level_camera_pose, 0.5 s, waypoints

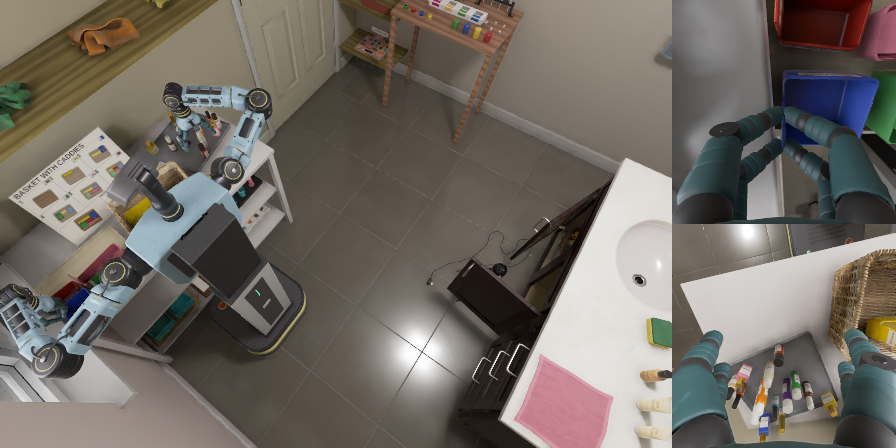R -605 1177 990, 4 100 -5, -74 0 -68, 112, tips 19 -66 131, 19 66 131, -19 66 131, -19 -66 131. L -1054 1316 303, 0 100 0, 62 0 78, 0, tips 19 6 129, 19 -6 130, -19 -7 129, -19 5 130. Base. Camera 2210, -3 90 44, 100 3 0
R349794497504600495426500432112t500500500i500500500m500500500r500500500 L237829326500600500562500578000t500500500i500500500m500500500r500500500 B500500500

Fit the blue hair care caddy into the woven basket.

L239827329500600500562500578000t500485492i500526484m500522486r500476484
